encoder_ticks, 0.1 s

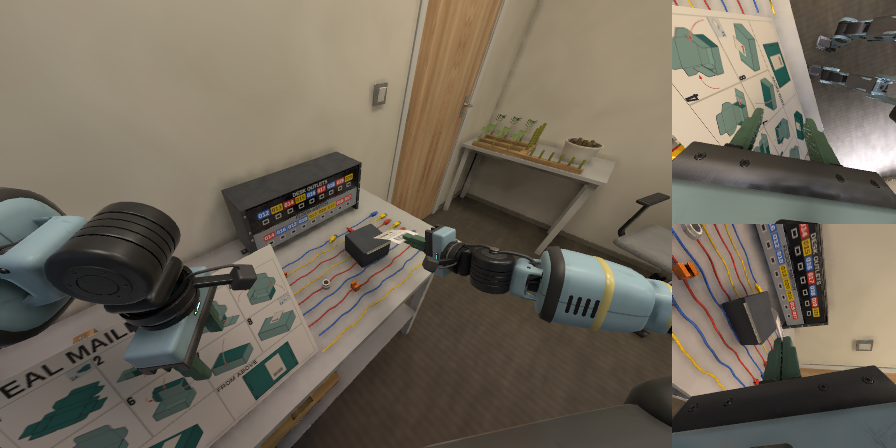R joints 82 69 -85 114 -4 -22 -7, 577 -275 965, 86 39 -34, 31 13 94, 0. L joints 117 44 -89 134 98 -91 -1, 334 155 1028, 0 0 -100, -100 2 0, 56. Torso joints 458. Base. Camera 166 -13 1385, 76 -12 -64, -15 -99 0
2976,2829,1079,3340,2003,1798,1968,0,3380,2552,1035,3572,3158,1018,2032,56,458,0,0,2048

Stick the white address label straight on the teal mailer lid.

2968,2933,1090,3433,2010,1811,1970,0,3380,2552,1035,3572,3158,1018,2032,56,459,0,0,2048
